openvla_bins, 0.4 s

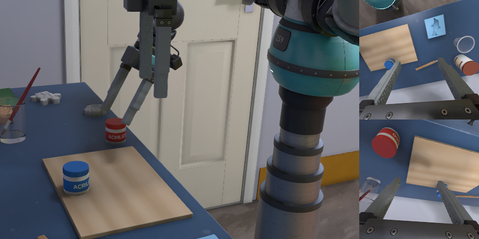R -131 -15 1082, -46 89 3, 56 32 -76, 80. L -38 -58 743, -5 93 37, 28 36 -89, 80. Camera 491, 5 -93 -36

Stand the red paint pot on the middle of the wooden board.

138 113 190 126 147 136 255 128 128 128 128 128 128 255
